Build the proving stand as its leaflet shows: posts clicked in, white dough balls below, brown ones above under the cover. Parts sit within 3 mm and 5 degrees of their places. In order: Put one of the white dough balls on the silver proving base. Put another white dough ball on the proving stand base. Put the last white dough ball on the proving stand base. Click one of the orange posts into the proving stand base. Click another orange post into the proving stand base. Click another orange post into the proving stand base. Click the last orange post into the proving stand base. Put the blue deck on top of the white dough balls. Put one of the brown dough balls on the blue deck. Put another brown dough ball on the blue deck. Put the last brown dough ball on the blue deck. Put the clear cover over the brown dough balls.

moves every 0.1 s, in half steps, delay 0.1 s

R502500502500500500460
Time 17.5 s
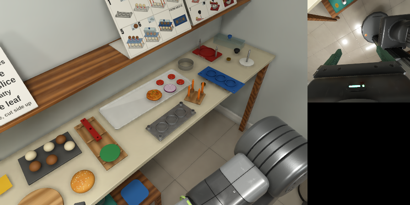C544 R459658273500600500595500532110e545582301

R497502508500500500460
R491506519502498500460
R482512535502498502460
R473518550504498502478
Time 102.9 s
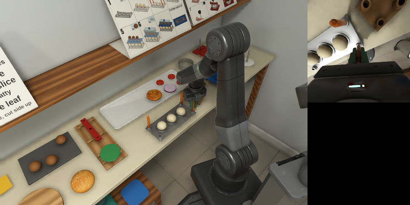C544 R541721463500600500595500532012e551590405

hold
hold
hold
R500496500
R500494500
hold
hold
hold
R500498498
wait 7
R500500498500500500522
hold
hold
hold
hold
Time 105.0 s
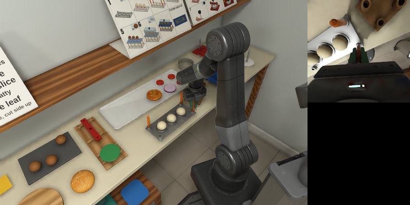C544 R541721463500600500595500532033e550590405

hold
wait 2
R497486508
R495472522
R496462538
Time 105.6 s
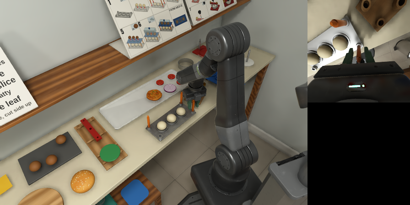C544 R540719464500600500595500532034e551589405

R501454552
R509450571502502500500
R517450583
R520452590
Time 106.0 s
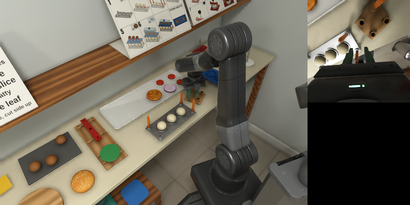C544 R542707480500600501595500532034e553590408

R520458590
R516470585500500500500
R511480575
R506488557
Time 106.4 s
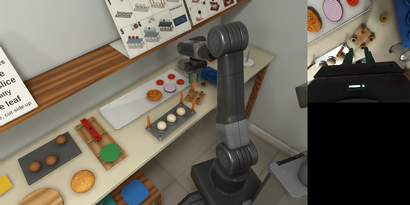C544 R545700499499600500595501532034e553595419

R503492538
R501494520
R499496508
R500498502
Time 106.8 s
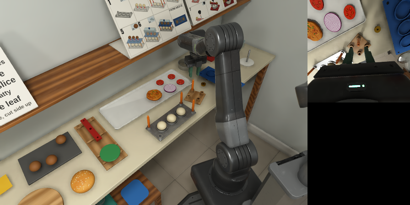C544 R545699505500600500595500532034e553597423

hold
hold
hold
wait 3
R500522498
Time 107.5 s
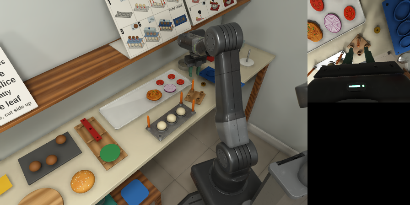C544 R545699505500600501595500532034e553598423

R500544496
R498556496498498500500
R498556498
R498554498
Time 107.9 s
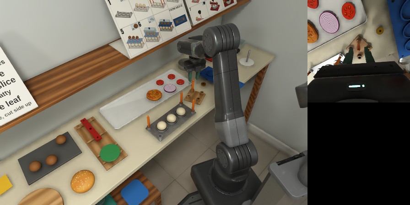C544 R545711505500600499595500532034e551601428

R500550496
R500542498
R500532498
R500516498
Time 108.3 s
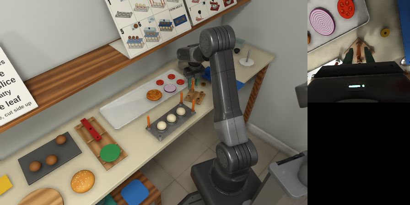C544 R545721505500600499595500532034e550604432

hold
hold
R500498498500500498466
hold
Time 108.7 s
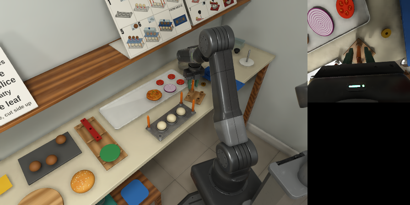C544 R545721505500600500595500532034e549605433

hold
hold
hold
hold
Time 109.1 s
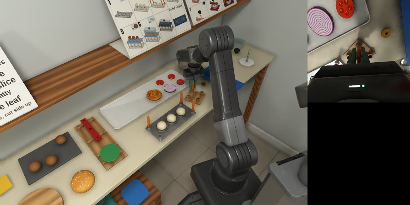C544 R545721505501600500595500532012e549605433

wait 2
R500488498
R500478498
R500470498
R500464496
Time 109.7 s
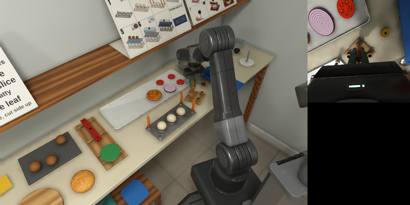C544 R545718505501600500595500532012e550603431

R499462484
R494464468500498500500
R490464445500494500500
R485464427500494500500
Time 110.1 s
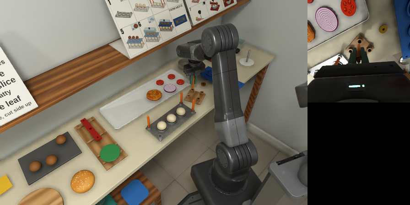C544 R544710500500600500594500534012e551597422

R480466414500494500500
R472470408498492500500
R464476405498492500500
R458480407498492500500
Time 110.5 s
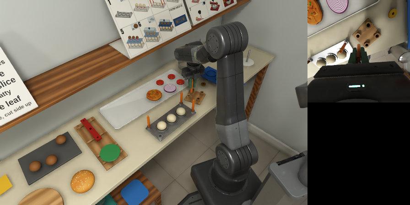C544 R539703481501600500592499539012e552589405

R454486409500492502500
R450492409500492502500
R446496410498492500500
R442500414498492500500
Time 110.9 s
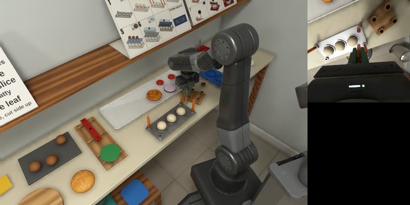C544 R526701459501600500589499545012e553585391

R439506416500492502500
R437510418500492502500
R437512420498492502500
R435516422498492502500
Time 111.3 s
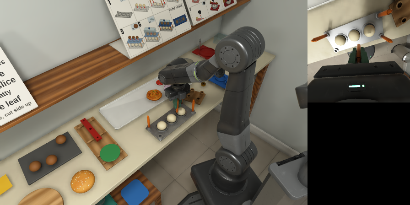C544 R514702442501600500587499550012e553584383

R437520426500494502500
R440524430500494500500
R448530440498494502500
R459534455498496502500
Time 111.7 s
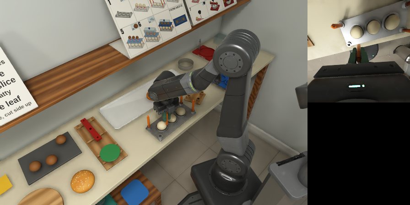C544 R501707426501600501584499554012e547584380

R474534472
R487528487
R496518496
R500508498
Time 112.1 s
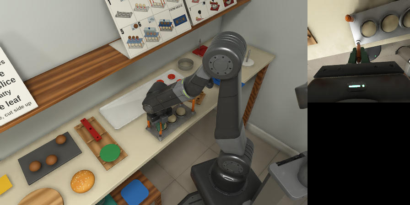C544 R495714421500600500583500555012e542586381

R502502498500498500500
R502500500
hold
hold
